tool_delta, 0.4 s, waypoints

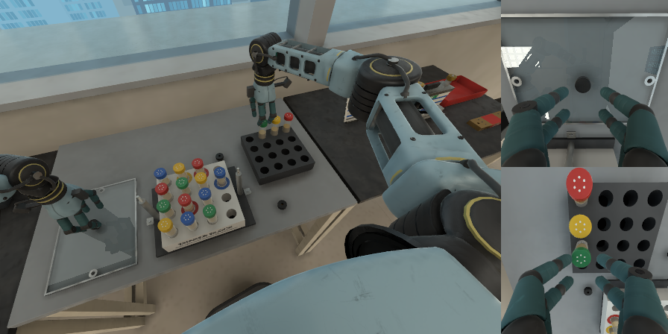R 40 461 555, 0 100 -1, 34 -1 -94, 33, tips 18 -25 131, 19 25 131, -19 24 131, -19 -25 131. L -453 542 222, 0 100 0, -32 0 95, 43, tips 19 29 131, 19 -30 131, -19 -30 131, -19 30 131. Base. Camera 610, 0 81 59, 100 0 0

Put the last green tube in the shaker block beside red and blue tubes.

R505495501501501500501t500500500i500500500m500500500r500500500 L500500500501500500501t500500500i500501501m500501501r500500500 B500500500
